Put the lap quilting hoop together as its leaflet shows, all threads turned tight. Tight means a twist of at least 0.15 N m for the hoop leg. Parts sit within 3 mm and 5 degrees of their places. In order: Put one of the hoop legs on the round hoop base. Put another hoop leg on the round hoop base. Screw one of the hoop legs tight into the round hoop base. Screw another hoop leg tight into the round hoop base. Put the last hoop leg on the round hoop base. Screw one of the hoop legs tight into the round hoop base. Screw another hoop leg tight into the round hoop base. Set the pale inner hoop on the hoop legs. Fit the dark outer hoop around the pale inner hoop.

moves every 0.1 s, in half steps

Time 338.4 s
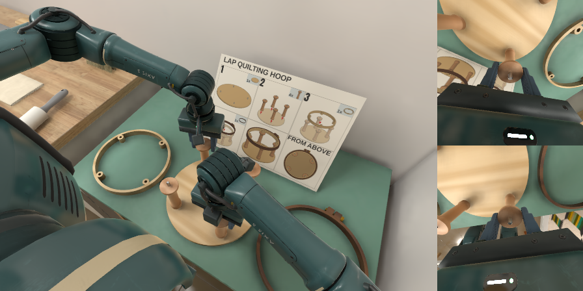C553 R499636299500600499584500445047e548586243 L487637349498600498407499537047e418559369

R501500504500610500500 L500500498498616502500
R500500502502610500500 L500500498498618500500
R500500502502610500500 L500500498498618500500
R500500502500610500500 L498500498498618502500
R500500502500610500500 L498500498498610502500
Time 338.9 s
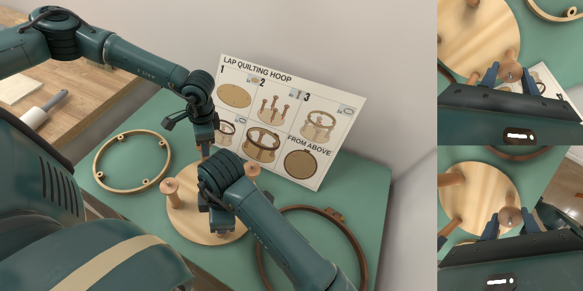C553 R499636299500600500495500400047e545592241 L487637349498600497492503600047e418558369

R500500502500610500500e485520497 L500500498500568500500
R500500502500602500500
R500500500500562500500
R500500500500522500500
hold
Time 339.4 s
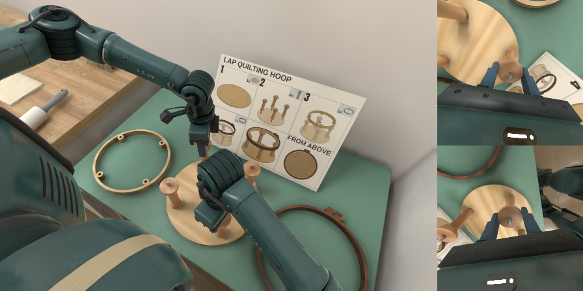C553 R500636299500600500439500421047e542596239 L487637349499600498512503599047e418558369

hold
R500500500500494500510 L500500498500494500510
R500500502500484500500 L500500498500486500500
R500500500500468500500 L500500500500468500500
R500500500500448500500 L500500502500448500500
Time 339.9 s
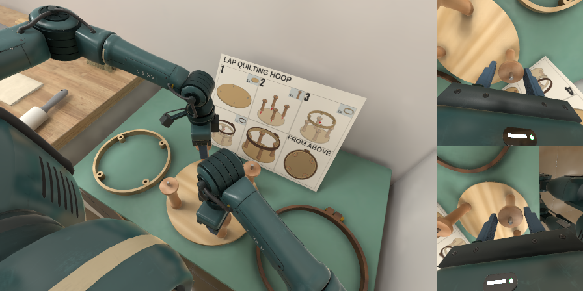C553 R500636300500600500454500411057e542595240 L487637349499600497494502600057e418558369

R500500500500420500500 L500500502500422500500
R500500500500398500500 L500500500500400500500
R500500500500388500500 L500500500500390500500
R500500500500386500500 L500500500502388500500e498494500
R500500498500388500500 L500500500502388500500
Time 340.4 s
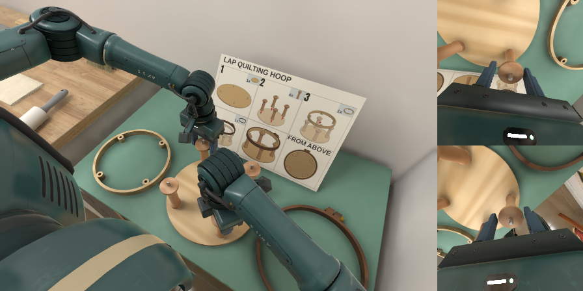C553 R500636300500600499549500413057e546589242 L487637349498600497415500552057e418559369

R500500498500388500500 L500500500502390498500
R500500500500388500500 L500500500502390498500
R500500500500386500500 L500500500500388498500
R500500500500386500500 L500500500500388500500
R500500500500386500500 L498500502500388500500
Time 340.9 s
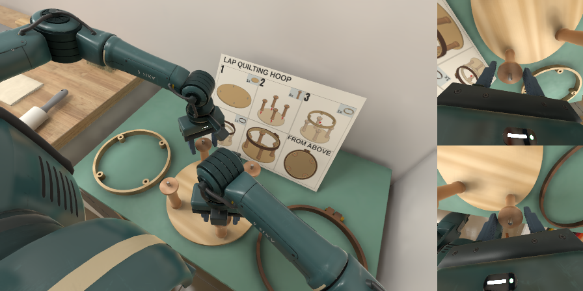C553 R500636299500600499600500501057e549584244 L487637349498600497413497452057e418560369

R500500500500388500500 L500500500502390498500
R500500500500388502500e511476506 L500500500502390500500e500498500
R500498500500388502500 L500500500500388500500
R500500500502388500500 L500500500502390498500
R500500500502386500500 L500502500502388500500
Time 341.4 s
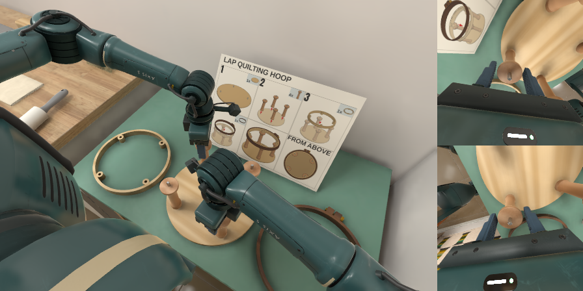C553 R499636299500600500547500588057e551579246 L487637349498600498498498400057e417560369

R500500500500388500500 L500500498500390500500
R500500500500388500500 L500500498500388498500
R500500500500388500500 L500500500502388500500e500498500
R500498500500386500500 L500500502502390500500
R500500500500386500500 L500498502502390500500
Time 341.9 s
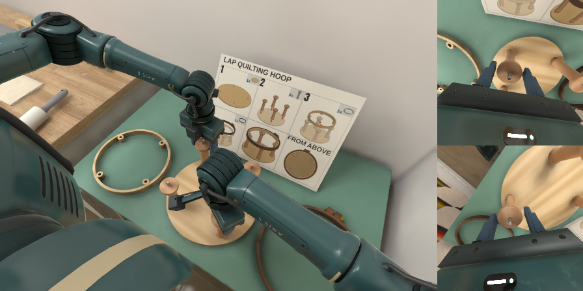C553 R500636299500600500445500584057e553575247 L487637349498600497586500449057e417561369

R500500500500388500500 L500500500500388500500
R500500500500388500500e506478509 L500500500502390498500
R500500500500386500500 L500500500502388500500
R500500500500396500500 L500500500500396500500
R500500500500436500500 L500502498500436500500
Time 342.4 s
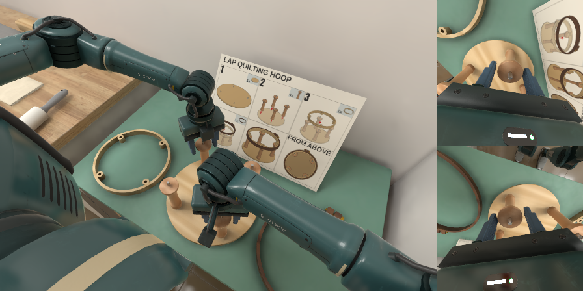C553 R500636299500600500400500500057e554570249 L487637349498600497590503544057e417563369

R500500500500476500500 L500500500500478500500
L500500500
hold
R500500500500502500488 L500500500500500500488
hold
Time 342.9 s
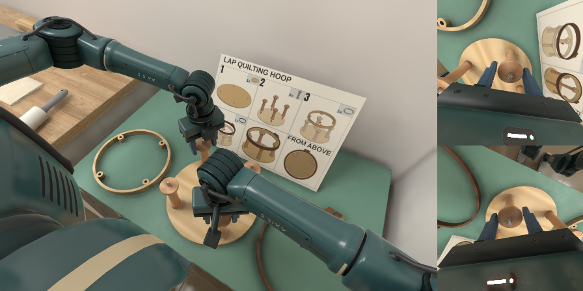C553 R500636299500600500400500495047e554570249 L487637349498600497588503548049e417563369

hold
hold
R500500500500508500500 L500500500500508500500
R500500500500546500500 L500500500500550500500
R500500500500588500500 L500500500500594500500
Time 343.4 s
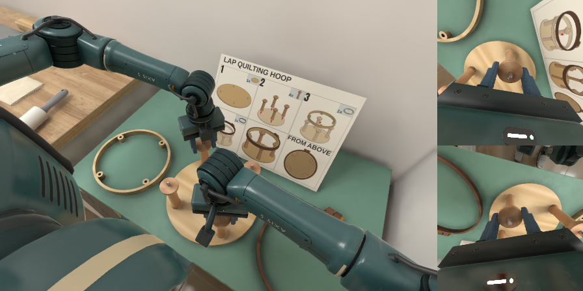C553 R500636299500600500402500519046e554570249 L487637349498600497597502524047e417563369

R500500500500606500500 L500500500500614500500
R500500500500610500500 L500500502498618500500
R500500502500610500500 L500500502498616502500
R500500502500610500500 L500500502500616502500
R500500500500610500500 L500500500500618500500
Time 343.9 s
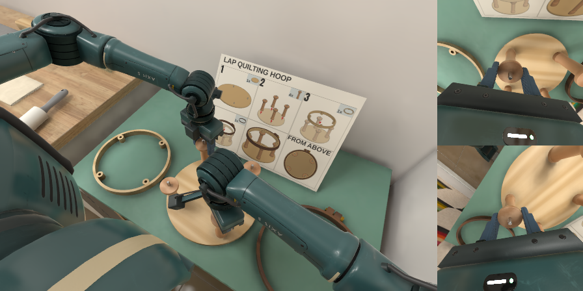C553 R500636300500600500466500594046e553575247 L487637349498600497565499424047e417561369

R500500500500610500500e497510496 L500500500498618500500
R500500500500610500500 L500500500498618500500
R500500500500610500500 L502500500498618500500
R500500500500610502500 L502500498498618500500
R500500502500610502500 L502500498498618500500
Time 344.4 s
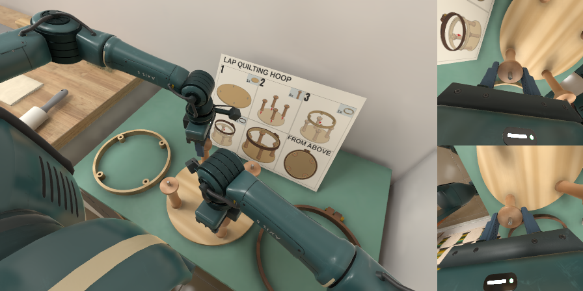C553 R500636299499600500564501577047e551579245 L487637349498600497461497408047e417560369

R500500502500610500500 L500500498498618500500
R500500502500610500500 L500500498498618500500
R500500502500610500500 L499500496498616502500
R500500502500610500500e493514495 L499500496498616502500
R500500502500610500500 L499500496498618502500
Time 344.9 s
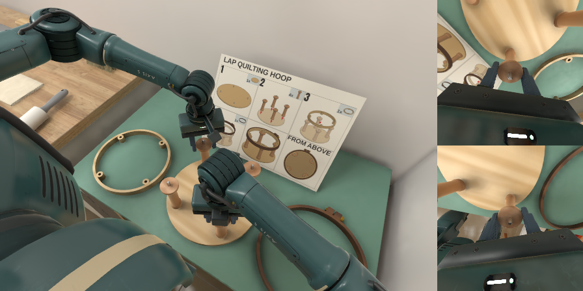C553 R500636299500600499599500483046e549584244 L487637349499600498400498494047e417559369

R500500502500610500500 L499500496498618502500
R500500502500610500500 L499500496498618502500
R500500502500610500500 L497500496498618502500
R500500502500610500500 L497500496498618502500
R500500502500610500500 L498500498498618502500
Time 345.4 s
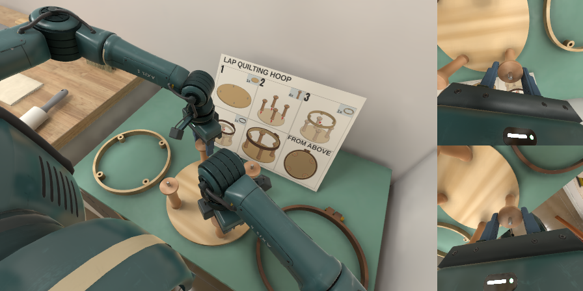C553 R500636299499600499535500406046e546589241 L487637349499600498450501587047e418559369

R498500502500610500500e487518498 L500500498498618502500
R498500502500610500500 L500500498498608502500
R498500502500610500500 L500500498498568500500
R498500502500602500500 L500500498500524500500
R498500502500564500500
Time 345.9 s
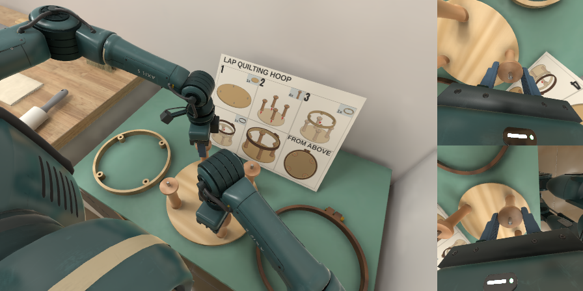C553 R500636299500600500442500418046e542595240 L487637349498600498512502599047e418558369

hold
hold
hold
R498500502500494500510 L500500500498494500510
R498500502500486500500 L500500500500486500500
R500500500500466500500 L500500498500468500500
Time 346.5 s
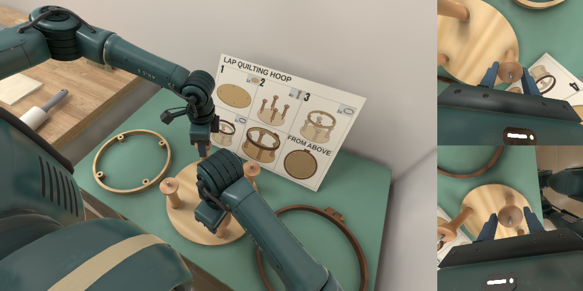C553 R499636300500600500442500418056e542596240 L487637349498600497507503600047e418558369

R500500500500446500500 L500500498500448500500
R500500500500420500500 L500500498500422498500
R500500500500398500500 L500500500502400498500
R500500498500390500500 L498500502500390500500
R500500500500388500500 L500500500500388500500e500496500
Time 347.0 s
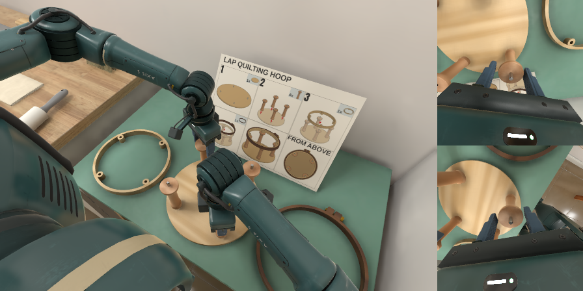C553 R500636300500600500518500402056e545591241 L487637349498600497436501577057e418559369

R500500500500386500500 L500500500502388500500
R500500498500388500500 L500500500502390500500
R500500500500388500500 L500500500500388498500
R500500500500386500500 L500500502500388498500
R500500500500386500500 L500500500502388500500
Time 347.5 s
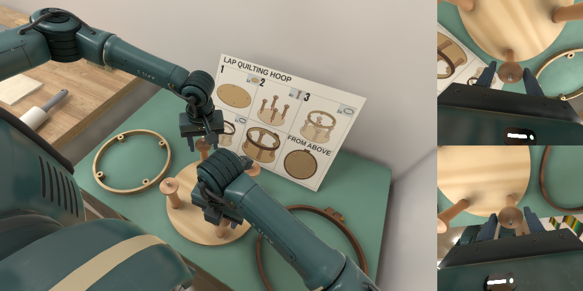C553 R500636300500600500595500469056e549585243 L487637349498600497402498482057e417559369

R500500500500388500500 L500500500502390500500
R500500500500386500500e512476508 L500500500502388498500
R500500500500386500500 L500500500500388498500
R500500500500388500500 L500500500500390500500e498496500
R500500498500388500500 L500500500502388500500
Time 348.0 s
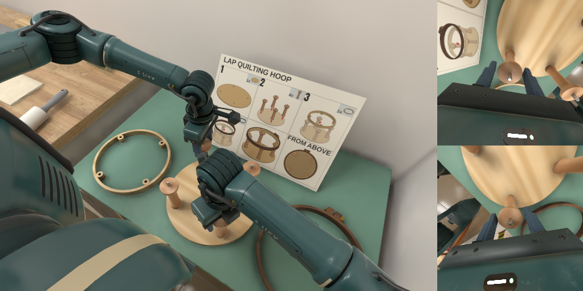C553 R499636300500600500573500568056e551580246 L487637349498600497468496405057e417560369

R500498500500388500500 L500500500502388500500
R500498500500386500500 L500500498500388498500
R500500500500388500500 L500500500502390498500
R500502500500386502500 L500500500502390500500
R500500500500388500500 L500500500500390500500
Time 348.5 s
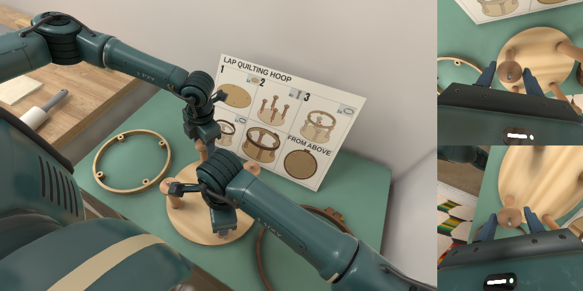C553 R499636300500600500475500597056e553575247 L487637349498600497566499425057e417561369

R500500500500388500500 L500500500500388500500
R498500500500386500500 L498500500502388500500
R500500500500388500500 L500500500502390500500e500498500
R500500500500386500500e506478511 L500500500502388498500
R500500500500394500500 L500500500500396498500
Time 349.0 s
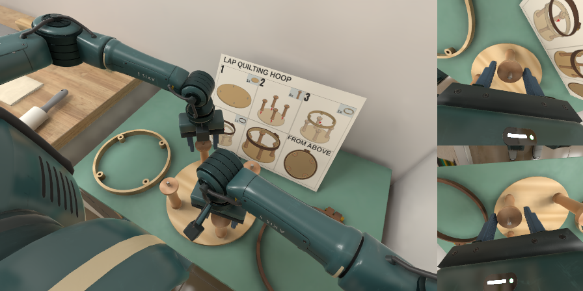C553 R499636300500600500403500525056e554571249 L487637349498600498598502520057e417562369

R500500500500434500500 L500502500500436500500
R500500500500478500500 L500502500500478500500
L500500500500496500500
hold
R500500500500500500488 L500498500500500500488
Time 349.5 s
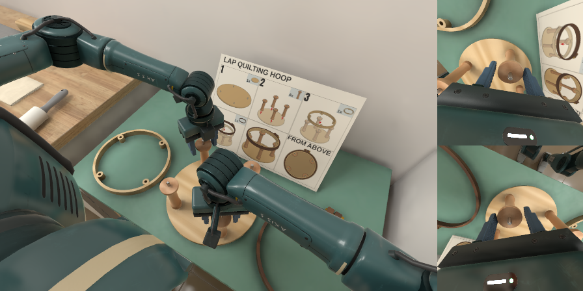C553 R499636300500600500400500496056e554570250 L487637349498600497588503548057e416563369

hold
hold
hold
R500500500500508500500 L500500500500510500500
R500500500500546500500 L500500500500550500500
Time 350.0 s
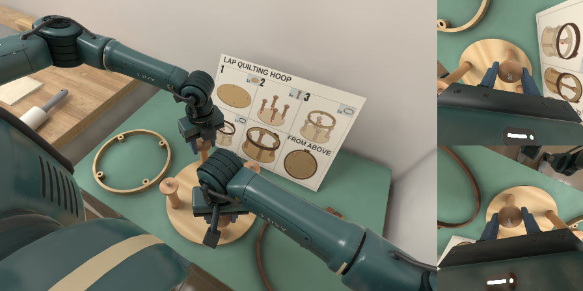C553 R500636300500600500400500498047e554570250 L487637349498600497589503545047e416563369

R500500500500588500500 L500500500498592502500
R500500500500606500500 L500500500498612502500
R500500500500608500500 L500500500500616500500
R500500500500610500500 L500500500500618500500
R500500500500610500500 L500500500498618500500
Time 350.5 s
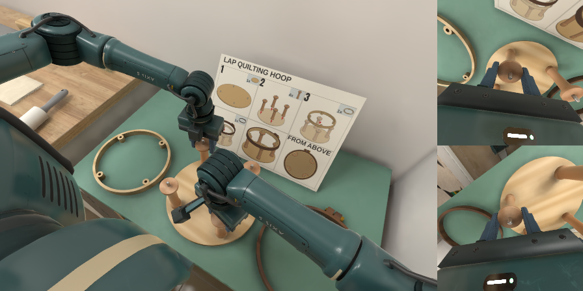C553 R500636300500600500440500580047e553574248 L487637349498600498586500449047e417561369

R500500500500610500500 L500500500498616500500
R500500502500610500500e497510496 L502500500500618500500
R500500502500610500500 L502500500500618500500
R500500502500610500500 L502500500498618500500
R500500502500610502500 L500500498498616502500
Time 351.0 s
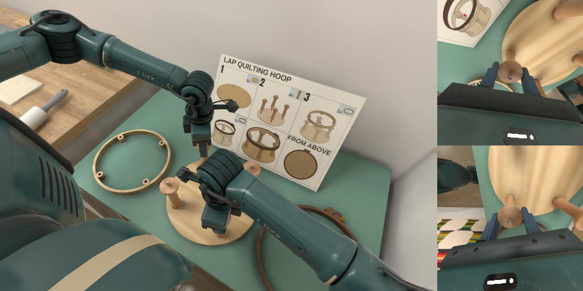C553 R500636299500600499538501593047e552578246 L487637349498600498493497400047e417560369

R500500502500610500500 L500500498498618502500
R500500502500610500500 L502500498498618500500
R500500502500610500500 L502500498498616500500
R500500502500610500500 L500500498498616500500
R500500502500610500500e495512495 L500500498498618502500
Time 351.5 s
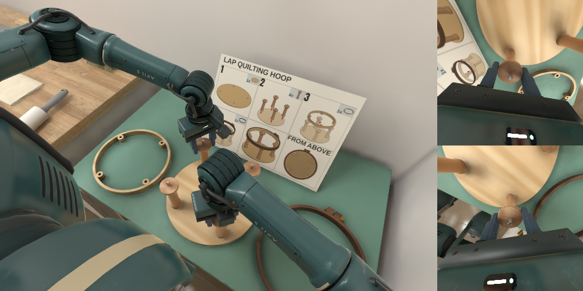C553 R500636299500600499599500514047e550583244 L487637349499600498408498461047e417559369

R500500502500610500500 L500500498498618502500
R502500502500610500500 L500500498498618502500
R502500502500610500500 L500500498498618502500
R500500502500610498500 L500500498498618502500
R500500502500610498500 L500500498498618502500
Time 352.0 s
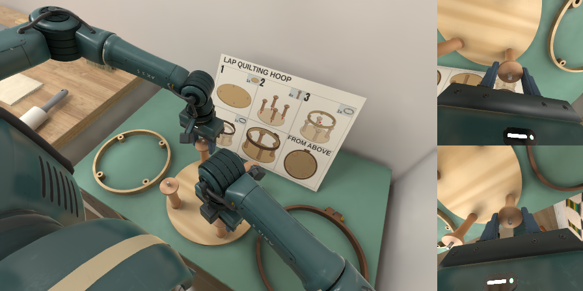C553 R500636299500600499562499422047e547588242 L487637349499600497425501566047e418559369

R500500502500610500500 L500500498498616502500
R500500502500610500500 L500500498498616502500
R500500502500610500500 L500500498500610500500
R500500502500610500500e487518494 L498500498500568500500
R500500502500602500500
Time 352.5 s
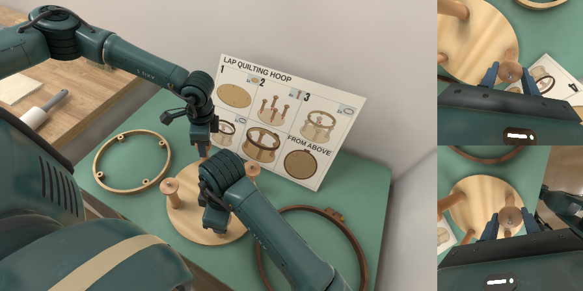C553 R500637299499600499464499407047e543594240 L487637349499600498510503599047e418558369

R500500502500564500500
L500500498500500500500
hold
R500500502500500500500
hold
hold
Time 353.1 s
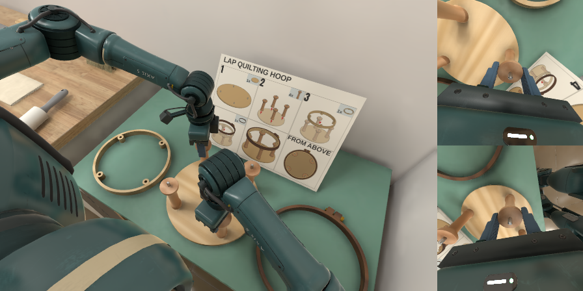C553 R500637299500600499438499421047e542595239 L487637349499600498512502599047e418558369

R500500502500492500510 L500500498500494500510
R500500502500484500500 L500500498500484500500
R500500500500466500500 L500500500500466500500
R500500498500444500500 L500500500500448500500
R498500498500416500500 L500502500500420500500
